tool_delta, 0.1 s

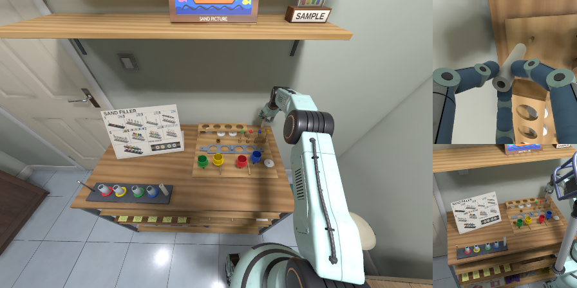R 324 611 740, 6 91 41, -61 35 -71, 16, tips 0 -16 146, 14 8 147, -14 8 146. Base. Head 0 50. Camera 768, 0 76 64, 100 0 0

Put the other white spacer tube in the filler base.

R499499497500500500485t500503499i495497498m506497497 E499500
